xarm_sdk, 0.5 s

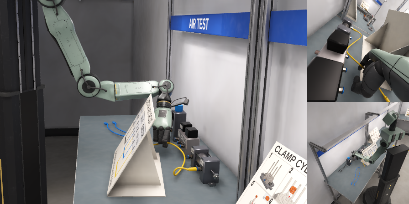R 552 146 36, 3 4 -100, 20 -98 -3, 12, tips 22 34 129, 23 78 130, 8 53 89, -13 49 79. Base. Camera 1084 -1322 565, -37 91 -21, 92 38 3
arm.set_servo_cartesian([551.6, 146.4, 35.9, -178.0, -2.3, 11.4])
arm.set_gripper_position(88)
arm.move_thumb(22.3, 34.4, 128.9)
arm.move_index(23.2, 78.4, 130.4)
arm.move_middle(8.1, 52.6, 89.5)
arm.move_ring(-13.5, 48.6, 79.4)
base.move(0.0, 0.0, 0.0)

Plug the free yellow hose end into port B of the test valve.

arm.set_servo_cartesian([548.5, 151.2, 16.6, -183.1, 0.2, 20.1])
arm.set_gripper_position(158)
arm.move_thumb(22.3, 26.8, 128.9)
arm.move_index(21.6, 85.9, 129.4)
arm.move_middle(8.0, 53.1, 90.2)
arm.move_ring(-13.4, 48.7, 79.0)
